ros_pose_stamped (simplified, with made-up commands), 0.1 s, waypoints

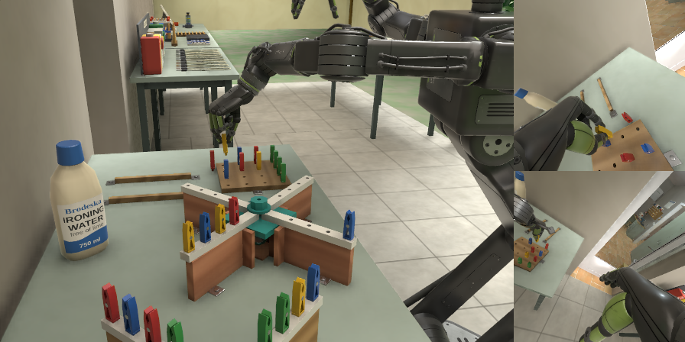R 353 -384 383, 0 0 -100, 100 0 0, 96, tips 15 -12 123, 21 106 124, 4 106 125, -13 107 122, -28 104 102. L 604 -39 106, 1 0 -100, -97 -25 -1, 0, tips 15 -38 124, 18 -57 126, 7 -43 69, -10 -40 61, -21 -40 55. Base. Camera 506 1062 464, 1 -93 -38, -100 -2 0
right_pose: {position: {x: 0.3529, y: -0.3839, z: 0.3826}, orientation: {x: -0.707, y: -0.707, z: 0.001, w: 0.003}}
right_gripper: {position: 0.0960}
right_thumb: {thumb_x: 0.0149, thumb_y: -0.0121, thumb_z: 0.1231}
right_index: {index_x: 0.0211, index_y: 0.1057, index_z: 0.1242}
right_middle: {middle_x: 0.0039, middle_y: 0.1063, middle_z: 0.1253}
right_ring: {ring_x: -0.0125, ring_y: 0.1067, ring_z: 0.1216}
right_little: {little_x: -0.0282, little_y: 0.1044, little_z: 0.1022}
left_pose: {position: {x: 0.6037, y: -0.0389, z: 0.1057}, orientation: {x: -0.791, y: 0.612, z: -0.004, w: 0.001}}
left_gripper: {position: 0.0000}
left_thumb: {thumb_x: 0.0147, thumb_y: -0.0376, thumb_z: 0.1241}
left_index: {index_x: 0.0179, index_y: -0.0574, index_z: 0.1261}
left_middle: {middle_x: 0.0065, middle_y: -0.0433, middle_z: 0.0686}
left_ring: {ring_x: -0.0100, ring_y: -0.0401, ring_z: 0.0606}
left_little: {little_x: -0.0209, little_y: -0.0396, little_z: 0.0550}
base: {forward: 0.0000, left: 0.0000, turn_left: 0.000}

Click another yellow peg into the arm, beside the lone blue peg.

right_pose: {position: {x: 0.3529, y: -0.3836, z: 0.3828}, orientation: {x: -0.707, y: -0.707, z: 0.001, w: 0.000}}
right_thumb: {thumb_x: 0.0149, thumb_y: -0.0120, thumb_z: 0.1231}
left_pose: {position: {x: 0.5688, y: 0.0367, z: 0.1381}, orientation: {x: -0.829, y: 0.560, z: -0.006, w: 0.001}}
left_thumb: {thumb_x: 0.0172, thumb_y: -0.0553, thumb_z: 0.1171}
left_index: {index_x: 0.0194, index_y: -0.0384, index_z: 0.1186}
left_middle: {middle_x: 0.0065, middle_y: -0.0434, middle_z: 0.0652}
left_ring: {ring_x: -0.0101, ring_y: -0.0405, ring_z: 0.0584}
left_little: {little_x: -0.0211, little_y: -0.0399, little_z: 0.0527}
base: {forward: 0.0002, left: -0.0001, turn_left: 0.000}
